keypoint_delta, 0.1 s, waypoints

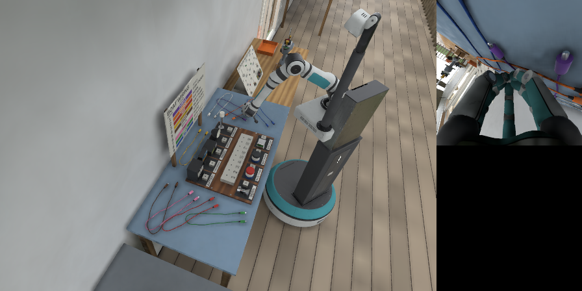R 279 1350 1538, 5 65 76, -94 -24 26, 7, tips 0 -11 147, 13 -4 148, 6 8 146, -8 10 147, -13 -4 148. Base. Camera 2196, 3 76 65, 100 -4 0

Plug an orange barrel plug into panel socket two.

R500500501496499500504502498i498501499r501499499l502501499 B500500500
